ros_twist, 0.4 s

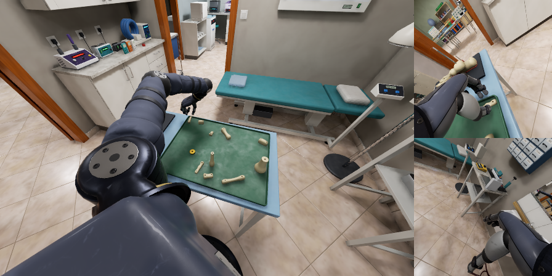R 384 -492 285, 0 0 -100, 99 -17 0, 96, tips 15 -12 123, 21 106 124, 4 106 125, -13 107 122, -28 104 102. L 463 675 54, 0 0 -100, 67 -75 0, 23, tips 15 -28 125, 24 -65 126, 6 -66 125, -10 -40 66, -21 -39 59. Base. Head 51 48. Camera 101 62 590, 43 52 -74, 77 -63 0

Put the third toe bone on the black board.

right_twist: {linear: {x: 0.000, y: 0.000, z: 0.000}, angular: {x: 0.00, y: 0.00, z: 0.00}}
right_gripper: {position: 0.096}
right_thumb: {thumb_x: 0.000, thumb_y: 0.000, thumb_z: 0.000}
right_index: {index_x: 0.000, index_y: 0.000, index_z: 0.000}
right_middle: {middle_x: 0.000, middle_y: 0.000, middle_z: 0.000}
right_ring: {ring_x: 0.000, ring_y: 0.000, ring_z: 0.000}
right_little: {little_x: 0.000, little_y: 0.000, little_z: 0.000}
left_twist: {linear: {x: -0.012, y: -0.015, z: 0.015}, angular: {x: 0.11, y: 0.10, z: -0.03}}
left_gripper: {position: 0.019}
left_thumb: {thumb_x: 0.000, thumb_y: -0.006, thumb_z: 0.000}
left_index: {index_x: 0.001, index_y: 0.003, index_z: -0.001}
left_middle: {middle_x: 0.000, middle_y: 0.004, middle_z: 0.000}
left_ring: {ring_x: 0.000, ring_y: 0.000, ring_z: 0.000}
left_little: {little_x: 0.000, little_y: 0.000, little_z: 0.000}
cmd_vel: {linear: {x: 0.000, y: 0.000}, angular: {z: 0.000}}
head: {pan: 0.00, tilt: 0.00}
